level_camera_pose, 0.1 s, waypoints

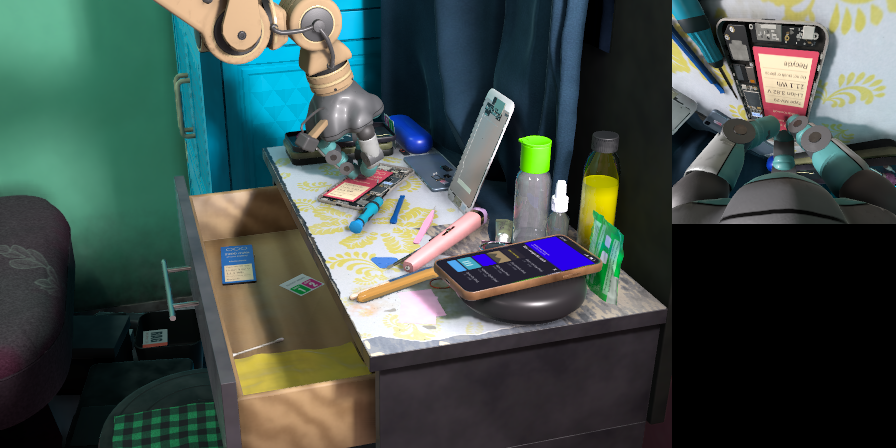R 23 443 1156, 29 95 11, -51 6 86, 7, tips 0 -16 118, 12 7 121, -10 6 120. Camera 1224, -1 42 91, 100 3 0
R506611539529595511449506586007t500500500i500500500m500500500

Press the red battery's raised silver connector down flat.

R505613539529595511449506586011t500499502i502501502m495502502
